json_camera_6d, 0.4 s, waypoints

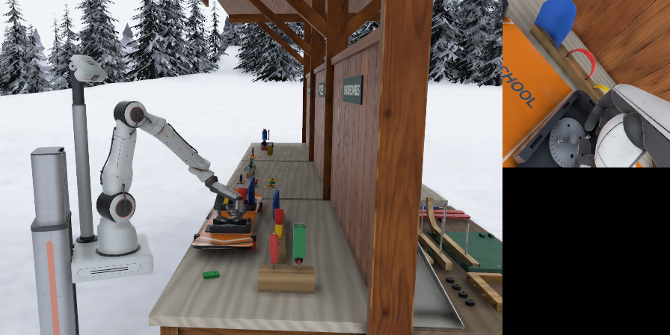R -95 250 2050, 2 100 -1, 100 -2 7, 7, tips 24 46 155, 25 87 156, 9 62 105, -14 57 94, -31 56 84. Base. Camera 677, 0 -99 -17
{"arm": {"position": [-0.095, 0.250, 2.050], "rotation": [-0.070, 0.010, 0.998, 0.997, -0.018, 0.070], "gripper": 0.007, "thumb": [0.024, 0.046, 0.155], "index": [0.025, 0.087, 0.156], "middle": [0.009, 0.062, 0.105], "ring": [-0.014, 0.057, 0.094], "little": [-0.031, 0.056, 0.084]}, "base": [0.000, 0.000, 0.000]}

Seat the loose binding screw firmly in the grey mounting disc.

{"arm": {"position": [-0.085, 0.250, 2.042], "rotation": [-0.213, 0.108, 0.971, 0.975, -0.044, 0.219], "gripper": 0.006, "thumb": [0.024, 0.046, 0.155], "index": [0.025, 0.087, 0.156], "middle": [0.008, 0.061, 0.105], "ring": [-0.014, 0.057, 0.093], "little": [-0.030, 0.056, 0.084]}, "base": [0.000, 0.000, 0.000]}
